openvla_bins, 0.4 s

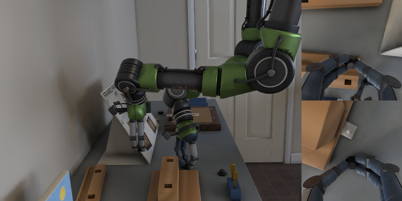R 123 211 1006, 6 97 24, -42 -20 89, 12, tips 0 -15 145, 12 15 146, -12 14 146. L -33 135 925, 6 97 24, 9 -25 97, 11, tips 0 14 144, 12 -13 147, -12 -14 147. Base. Camera 476, -6 -97 -24

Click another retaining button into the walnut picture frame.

128 128 128 128 128 128 0 128 135 125 128 123 126 128 125 126 128 128 128 128 128 128 0 128 128 128 128 128 128 128 128 128 128 128 128
